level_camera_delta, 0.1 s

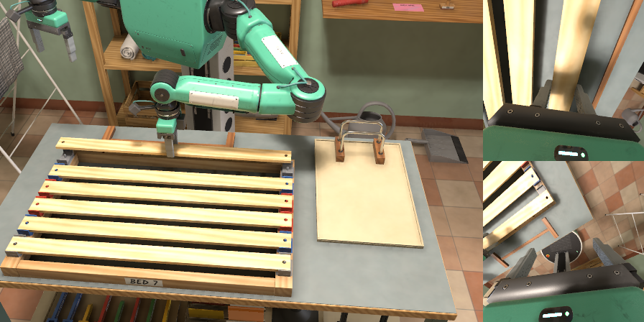R -527 692 1277, 0 100 0, -89 0 46, 110. L -206 923 1134, -1 100 1, 9 -1 100, 44. Base. Camera 1012, 0 65 76, 100 0 0

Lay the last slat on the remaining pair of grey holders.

R500500500500500500500 L504508479499500500490 B500500500
